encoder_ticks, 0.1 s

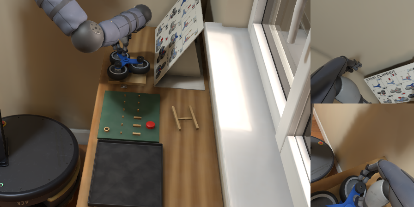R joints 43 38 -68 91 90 -66 -71, 425 -106 836, 0 -1 -100, -34 94 -1, 35, tips 15 21 124, 24 72 126, 7 72 126, -10 40 66, -21 39 59. L joints 87 -7 -36 71 26 -115 41, 610 -23 1313, 0 0 -100, -100 0 0, 96, tips 15 12 123, 21 -106 124, 4 -106 125, -13 -107 122, -28 -104 102. Torso joints 781. Camera 111 -1605 1815, 24 74 -63, 97 -24 8
2542,2483,1271,3083,3067,1293,1235,35,15,21,124,24,72,126,7,72,126,-10,40,66,-21,39,59,3040,1973,1633,2860,2343,738,2516,96,15,12,123,21,-106,124,4,-106,125,-13,-107,122,-28,-104,102,781

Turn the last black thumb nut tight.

2603,2402,1234,2976,3116,1120,981,35,15,22,124,23,72,126,7,71,126,-10,40,66,-21,39,59,3040,1973,1634,2860,2343,737,2516,96,15,12,123,21,-106,124,4,-106,125,-13,-107,122,-28,-104,102,781
